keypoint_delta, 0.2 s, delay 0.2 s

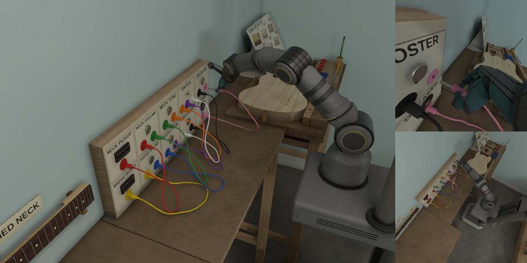R 78 641 1328, -45 88 14, 45 9 89, 3, tips 14 26 90, 15 47 92, 5 38 53. Base. Camera 797, -1 53 84, 100 2 0

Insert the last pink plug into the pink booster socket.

R497498502501500505497499497t502516491i503485489m500500500 B500500500
